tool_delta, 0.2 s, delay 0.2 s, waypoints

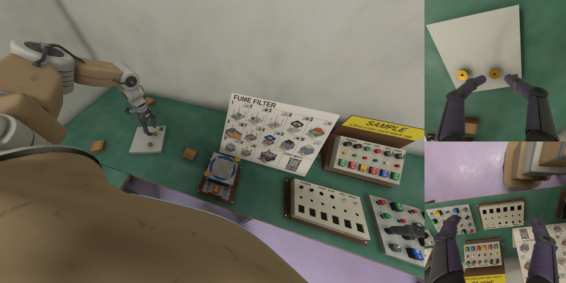R 441 333 -19, 0 100 0, -88 0 47, 126, tips 0 -74 146, 0 74 147. L -319 584 485, 0 100 0, 9 0 100, 33, tips 0 25 146, 0 -25 147. Base. Head 28 55. Camera 645, 0 82 57, 100 0 0

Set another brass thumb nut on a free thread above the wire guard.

R500499500501500500500i500500500 L498500500500500501499t500499500i500501500 B500500500 E497497
